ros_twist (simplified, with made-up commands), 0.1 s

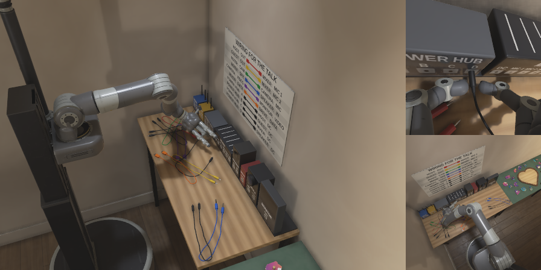R 740 167 42, 69 -28 -67, -13 -95 27, 15, tips 0 -20 158, 30 124 157, 0 18 160, -30 124 157. Base. Camera 155 -1349 1382, 26 72 -64, 94 -35 -1

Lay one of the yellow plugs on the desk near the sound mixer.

twist: {linear: {x: -0.041, y: -0.052, z: 0.080}, angular: {x: 0.00, y: 0.00, z: -0.13}}
gripper: {position: 0.015}
thumb: {thumb_x: 0.000, thumb_y: 0.000, thumb_z: 0.000}
index: {index_x: 0.000, index_y: 0.000, index_z: 0.000}
middle: {middle_x: 0.000, middle_y: 0.000, middle_z: 0.000}
ring: {ring_x: 0.000, ring_y: 0.000, ring_z: 0.000}
cmd_vel: {linear: {x: 0.000, y: 0.000}, angular: {z: 0.00}}
